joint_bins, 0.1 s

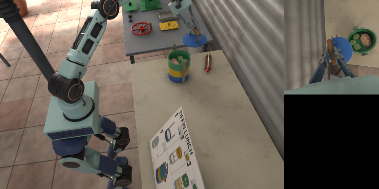R joints -51 54 -23 47 -17 72 126, 649 338 283, 46 -35 -81, -89 -19 -42, 16. Torso joints 368. Base. Camera 354 -597 945, -3 64 -77, 99 -10 -12

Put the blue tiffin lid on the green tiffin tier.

126 123 127 137 127 124 130 0 128 128 128 128
